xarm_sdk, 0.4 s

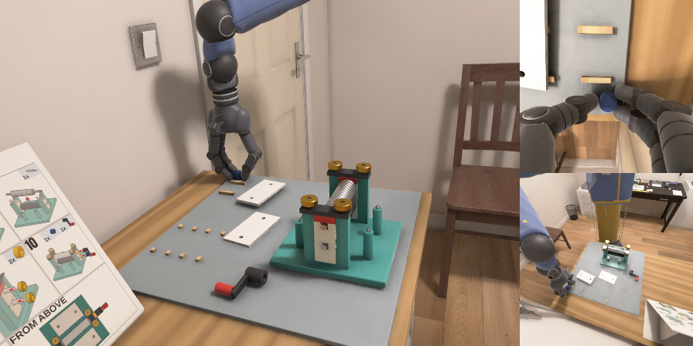R 903 -366 33, -3 -7 -100, 91 -42 0, 20, tips 0 -22 176, 15 20 178, -15 21 178. Camera 778 612 429, 7 -92 -38, -100 -4 -8
arm.set_servo_cartesian([903.0, -366.0, 32.5, -179.8, 4.2, 65.2])
arm.set_gripper_position(114)
arm.move_thumb(0.0, -22.3, 176.1)
arm.move_index(15.2, 20.3, 178.2)
arm.move_middle(-15.2, 20.7, 177.9)

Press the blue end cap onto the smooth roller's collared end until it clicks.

arm.set_servo_cartesian([903.4, -366.5, 29.8, -179.9, 4.0, 65.3])
arm.set_gripper_position(73)
arm.move_thumb(0.0, -21.4, 176.3)
arm.move_index(15.2, 12.5, 178.4)
arm.move_middle(-15.2, 19.7, 178.2)
